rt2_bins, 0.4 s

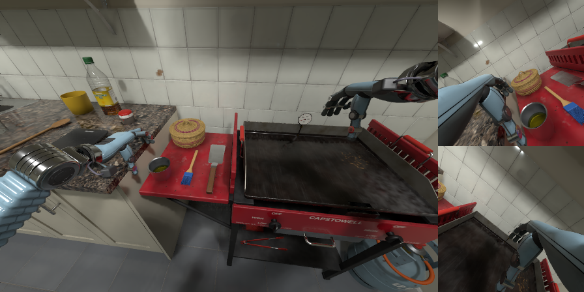R 560 -289 1080, 0 0 -100, 100 0 0, 108, tips 16 23 126, 25 155 127, 7 155 127, -11 156 122, -28 156 103. L 506 320 942, 21 -13 -97, -98 -3 -21, 108, tips 16 -23 126, 25 -155 127, 6 -155 127, -11 -156 122, -28 -156 103. Camera 155 10 1288, 78 9 -63, 11 -99 0

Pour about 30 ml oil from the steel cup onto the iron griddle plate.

0 128 128 128 128 128 128 0 128 128 128 128 128 128 128 128 128 128 128 128 128 128 128 134 112 92 128 128 128 0 128 128 128 128 128 128 128 128 128 128 128 128 128 128 128
